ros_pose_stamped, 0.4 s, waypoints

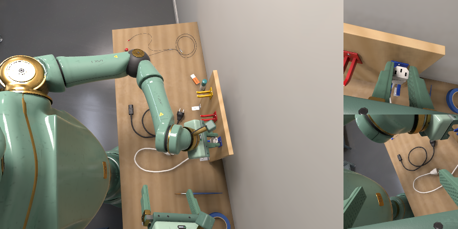R 360 -96 503, -9 73 -68, 90 -24 -37, 110. L 534 36 362, 72 -2 -69, -3 -100 -1, 22. Camera 368 -55 1075, 5 27 -96, 99 -15 1
right_pose: {position: {x: 0.3598, y: -0.0955, z: 0.5027}, orientation: {x: -0.768, y: -0.501, z: -0.178, w: 0.358}}
right_gripper: {position: 0.1100}
left_pose: {position: {x: 0.5343, y: 0.0365, z: 0.3623}, orientation: {x: 0.920, y: -0.014, z: 0.392, w: 0.002}}
left_gripper: {position: 0.0217}

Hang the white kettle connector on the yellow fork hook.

right_pose: {position: {x: 0.3594, y: -0.0955, z: 0.5028}, orientation: {x: -0.768, y: -0.502, z: -0.178, w: 0.357}}
left_pose: {position: {x: 0.4879, y: 0.0560, z: 0.3698}, orientation: {x: 0.920, y: -0.014, z: 0.392, w: 0.002}}
left_gripper: {position: 0.0130}
